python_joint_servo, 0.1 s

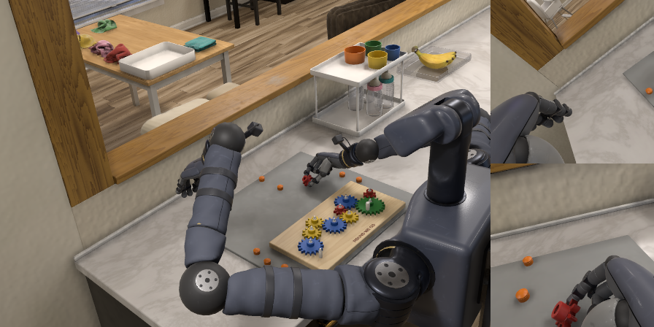R joints 68 76 -89 99 -145 20 -67, 612 -379 35, 44 57 -69, 81 -58 3, 15, tips 15 25 124, 15 67 125, 7 44 63, -10 42 56, -22 42 51. L joints 103 43 -68 104 77 -95 51, 540 159 320, 0 0 -100, -99 13 0, 96, tips 15 12 123, 21 -106 124, 4 -106 125, -13 -107 122, -28 -104 102. Torso joints 722. Base. Camera -274 998 1109, 55 -66 -52, -80 -59 -10
right.servo_j([1.186, 1.323, -1.561, 1.721, -2.539, 0.349, -1.174])
right.gripper.move(0.015)
right.move_thumb(0.015, 0.025, 0.124)
right.move_index(0.015, 0.067, 0.125)
right.move_middle(0.007, 0.044, 0.063)
right.move_ring(-0.010, 0.042, 0.056)
right.move_little(-0.022, 0.042, 0.051)
left.servo_j([1.801, 0.743, -1.184, 1.814, 1.344, -1.663, 0.890])
left.gripper.move(0.096)
left.move_thumb(0.015, 0.012, 0.123)
left.move_index(0.021, -0.106, 0.124)
left.move_middle(0.004, -0.106, 0.125)
left.move_ring(-0.013, -0.107, 0.122)
left.move_little(-0.028, -0.104, 0.102)
torso.move(0.722)
base.move(0.000, 0.000, 0.000)

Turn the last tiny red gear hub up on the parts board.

right.servo_j([1.079, 1.326, -1.483, 1.703, -2.683, 0.265, -1.015])
right.gripper.move(0.000)
right.move_thumb(0.016, 0.033, 0.122)
right.move_index(0.016, 0.059, 0.123)
right.move_ring(-0.011, 0.042, 0.056)
